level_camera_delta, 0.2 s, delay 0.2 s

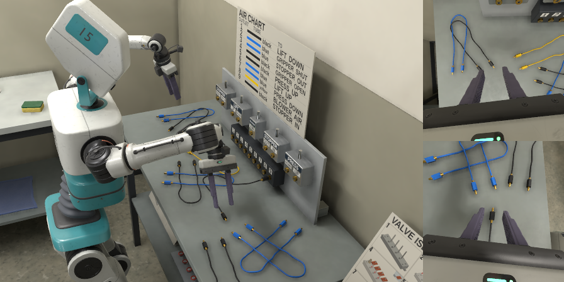R 51 1096 1356, 15 87 -48, -95 0 -30, 46. L -156 932 1913, 24 96 14, 51 0 -86, 45. Base. Camera 2010, 0 52 85, 100 -1 0

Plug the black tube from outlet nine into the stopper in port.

R499535501500498499477 B500500500
